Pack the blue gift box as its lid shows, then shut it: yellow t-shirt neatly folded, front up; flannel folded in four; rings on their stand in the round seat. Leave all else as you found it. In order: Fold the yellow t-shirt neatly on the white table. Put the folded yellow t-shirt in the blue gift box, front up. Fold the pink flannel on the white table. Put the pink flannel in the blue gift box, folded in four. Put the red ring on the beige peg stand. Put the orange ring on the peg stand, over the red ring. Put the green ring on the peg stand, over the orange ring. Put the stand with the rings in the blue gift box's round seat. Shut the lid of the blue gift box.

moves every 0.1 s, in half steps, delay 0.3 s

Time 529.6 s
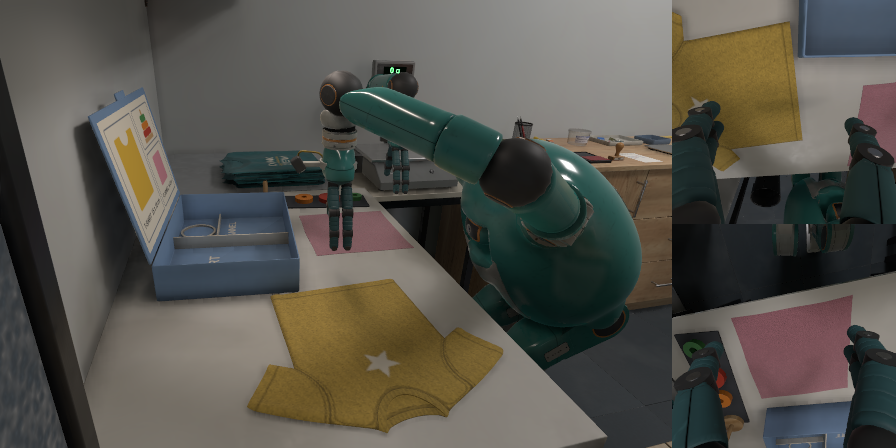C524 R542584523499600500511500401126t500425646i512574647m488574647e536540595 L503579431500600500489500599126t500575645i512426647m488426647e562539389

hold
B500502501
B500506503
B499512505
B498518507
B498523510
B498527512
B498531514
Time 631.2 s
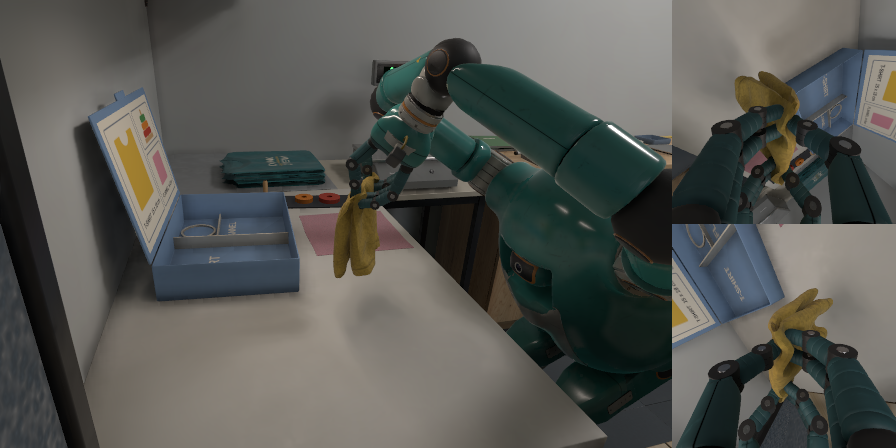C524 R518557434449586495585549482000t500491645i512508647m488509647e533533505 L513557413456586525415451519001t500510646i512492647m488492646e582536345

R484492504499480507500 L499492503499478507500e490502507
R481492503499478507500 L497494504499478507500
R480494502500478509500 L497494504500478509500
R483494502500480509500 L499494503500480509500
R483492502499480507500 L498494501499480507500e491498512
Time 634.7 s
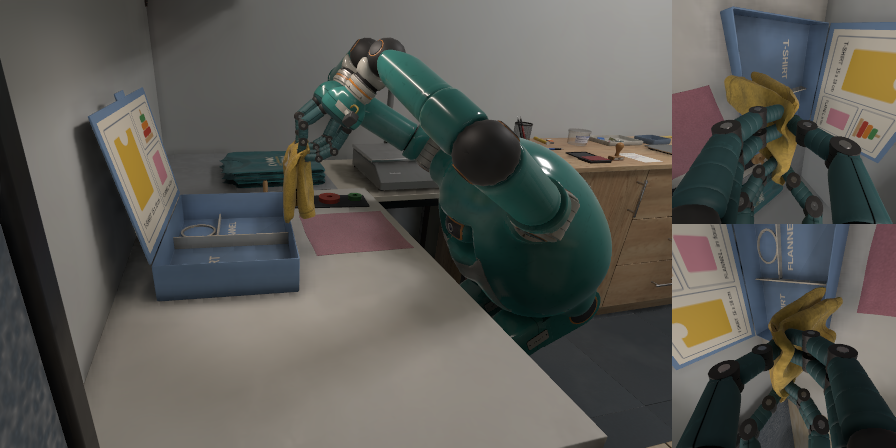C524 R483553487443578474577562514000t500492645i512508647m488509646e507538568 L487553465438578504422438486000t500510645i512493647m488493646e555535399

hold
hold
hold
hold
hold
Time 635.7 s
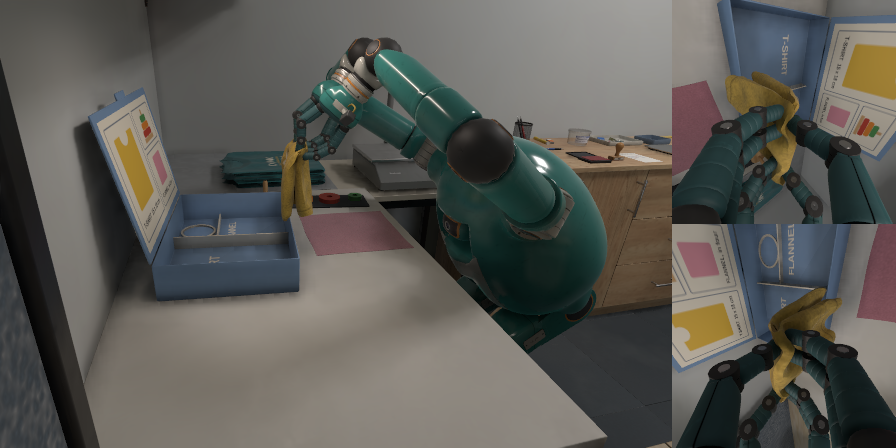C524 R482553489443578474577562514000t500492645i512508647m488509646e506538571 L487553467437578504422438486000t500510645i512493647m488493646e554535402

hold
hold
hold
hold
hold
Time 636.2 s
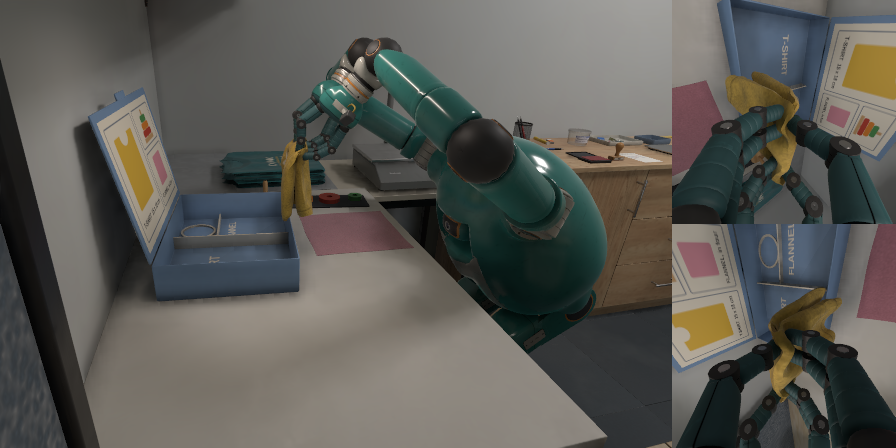C524 R482553489443578474577562514000t500492645i512508647m488509646e506538571 L487553467437578504422438486000t500510645i512493647m488493646e554535402

hold
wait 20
R494498497 L494498497
R486496491499500503500 L486496491499500503500
R479496486 L479496486
R474494485500500504500 L473494483500500504500
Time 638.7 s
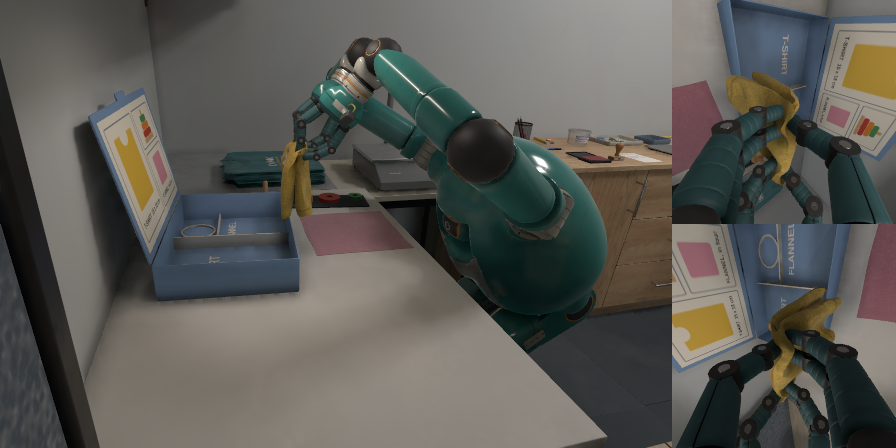C524 R482553489443578474577562514000t500492645i512508647m488509646e506538571 L487553467437578504422438486000t500510645i512493647m488493646e554535402

R471494484500500504500 L468494483500500504500
R471496484498500505500 L469494485500500504500
R468496483 L471496484498500505500
R471496484500500504500 L470496482498500505500
R471496484498500505500 L470498482500500504500
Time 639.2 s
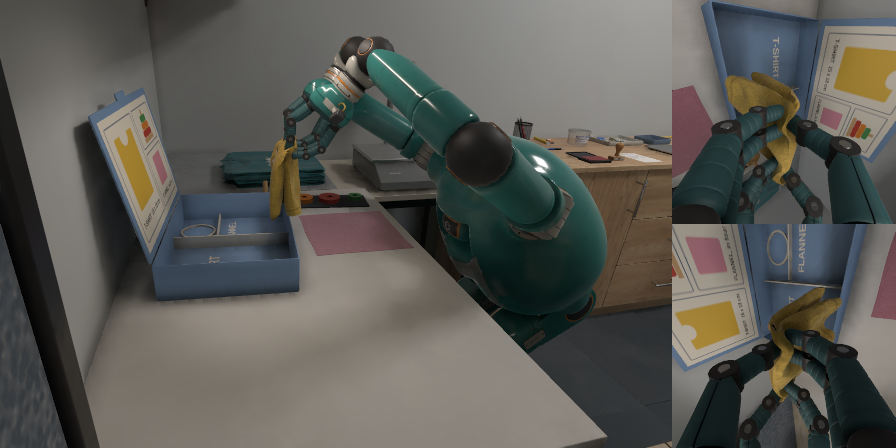C524 R477551485441576474576564514000t500492645i512508647m488509646e505538568 L480552463435576504424436487000t500510645i512493647m488493646e553537402

R471496484498500505500 L471498484500498504500
R469498485498500505500 L470498487498500505500
R471498484 L469498485498500505500
R469500485500500504500 L469498485500500504500
R469500485498500505500 L469500485500500504500
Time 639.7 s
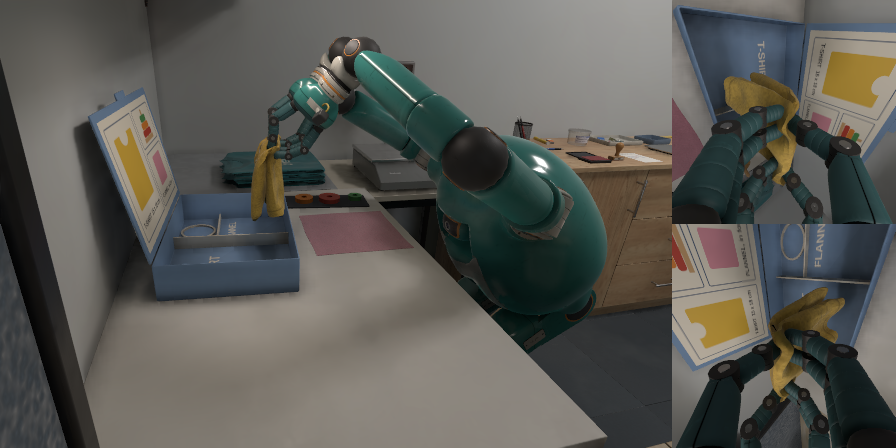C524 R468551481438574473573567513000t500492645i512508647m488509646e504539564 L472551459432574503427433487000t500510645i512493647m488493646e552538402

R469500485498500505500 L469500485500500504500
R469500485 L469500485498500505500
R469502485500500504500 L468502483
R468502483498498505500e500500487 L468504483500500504500
R466504484 L466504484500498504500
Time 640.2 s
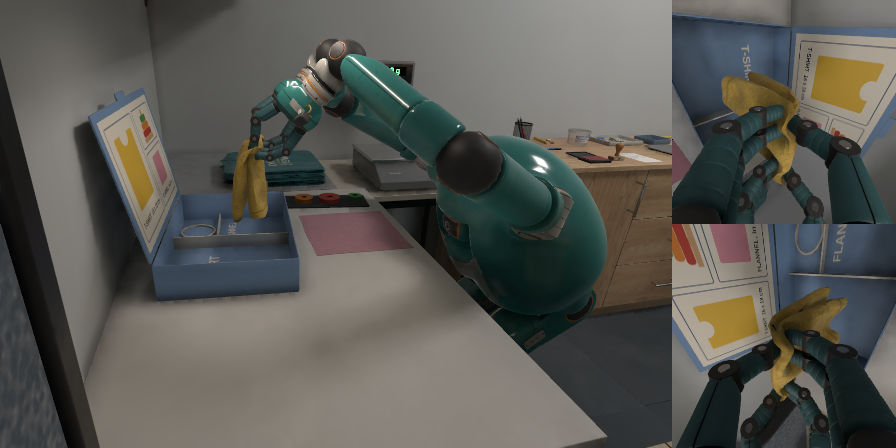C524 R460550477435571473571570513000t500492645i512508647m488508646e504541560 L464550455430571503429431488000t500510646i512493647m488493646e550540402

R466504484500500504500 L466504484500498504500
R468508483500500504500 L467506486500500504500
R468506483498500505500 L468506483498500505500
R467506486 L469506485
R468506488498500505500 L468508488500500504500
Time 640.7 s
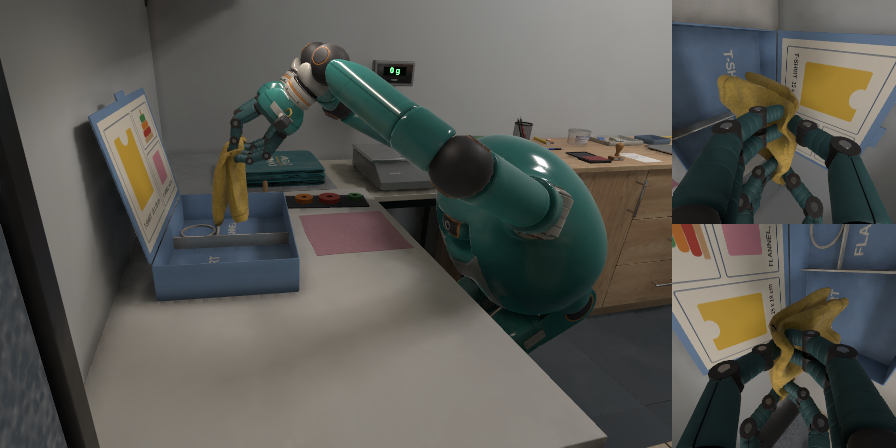C524 R451551472433569472569572513000t500492645i512508647m488508646e504541555 L455551451427569503432428488000t500510646i512493647m488493646e548542403

R471508488 L469508489500500504500e496504505
R474510489500500504500 L471508488
R475510491 L474508489499500503500
R475510491499500503500 L476512490500500504500
R475514491 L477516492
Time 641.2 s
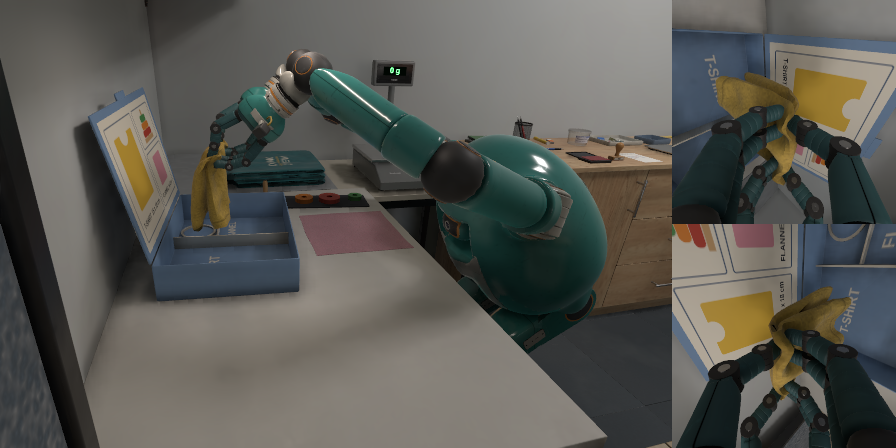C524 R442553469431566472566574512000t500492645i512508646m488508646e503544550 L446553447425566502434426488000t500510646i512493647m488493646e546544405

R476518493499500503500 L478518494
R478520494 L477522494498500501500
R481524494 L478524494
R481530494 L480528493
R479532495499500503500 L481530494501500502500
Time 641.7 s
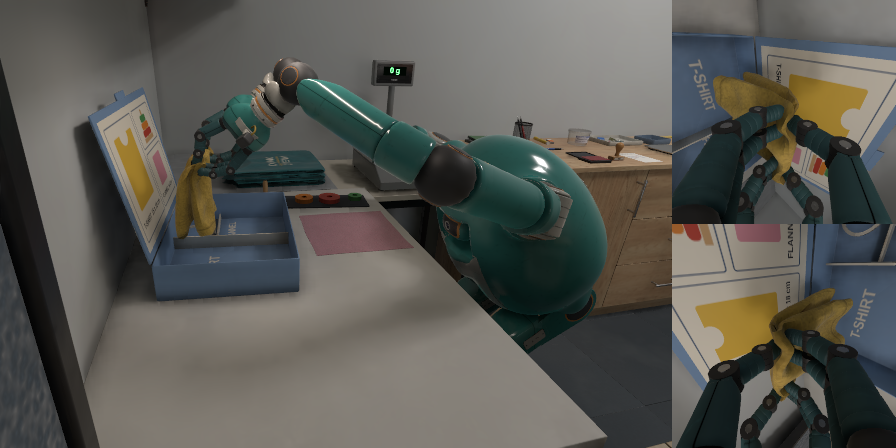C524 R435557466429565472564576512000t500492645i512508646m488508646e503547547 L439557444424564502436424488000t500510646i512493647m488493646e543547407

R481534494 L482534496
R484534495 L482536496
R487528498 L486528496
R492520498 L492520498
R497510499 L496510500
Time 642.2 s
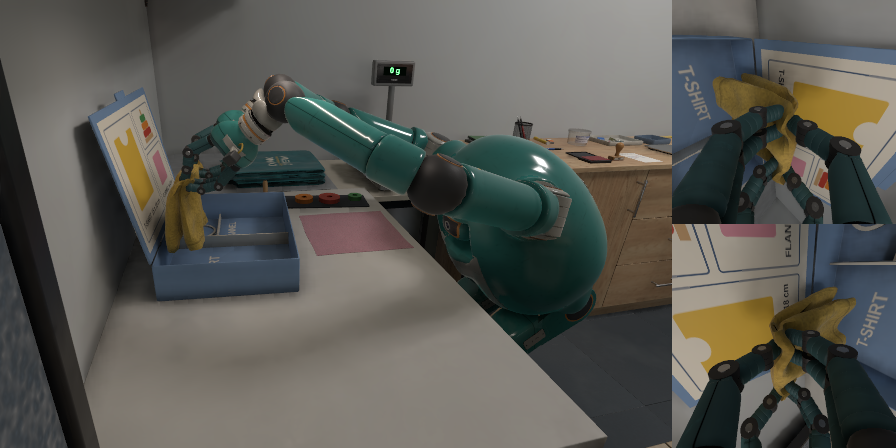C524 R429566464428564471563576511000t500492645i512508646m488508646e501552545 L433566443423564502436424489000t500510646i512493647m488493646e540552408

hold
R500500500
R500500500
hold
hold
